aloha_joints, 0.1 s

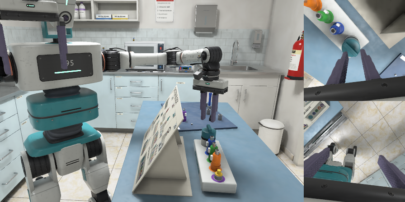R joints 125 34 -76 98 -53 115 -103, 345 -140 405, 0 0 -100, 0 -100 0, 128. L joints 91 65 -83 85 -93 99 122, 485 446 160, 0 5 -100, -98 -22 -1, 33. Torso joints 393. Base. Camera 1002 -264 495, -75 59 -30, 62 79 1
[1.597, 1.136, -1.448, 1.478, -1.620, 1.733, 2.129, 0.26, 2.176, 0.585, -1.331, 1.714, -0.929, 2.011, -1.800, 1.00, 0.393, 0.000, 0.000, 0.000]

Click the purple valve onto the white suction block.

[1.586, 1.288, -1.435, 1.590, -1.614, 1.748, 2.131, 0.26, 2.176, 0.585, -1.332, 1.715, -0.930, 2.012, -1.799, 1.00, 0.393, 0.000, 0.000, 0.000]
